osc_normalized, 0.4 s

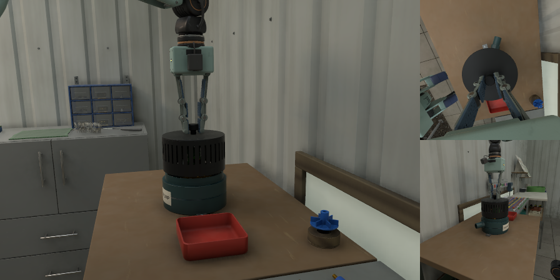R 560 183 203, 0 0 -100, 100 1 0, 24. Camera 409 -653 326, 22 96 -19, 97 -23 -2

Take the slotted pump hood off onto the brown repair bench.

[0.001, 0.006, 0.013, 0.000, 0.000, 0.000, 1.00]
